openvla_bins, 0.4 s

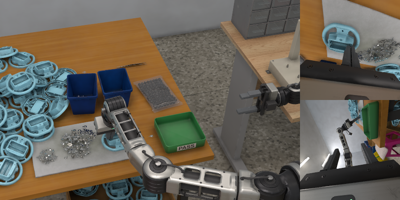R 324 14 1760, -96 17 -24, -3 74 67, 60. L -141 123 1747, -15 48 86, -94 19 -27, 1. Camera 1304, 3 -75 -66

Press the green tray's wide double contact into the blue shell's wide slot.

128 128 128 128 128 128 140 128 129 128 128 127 130 0
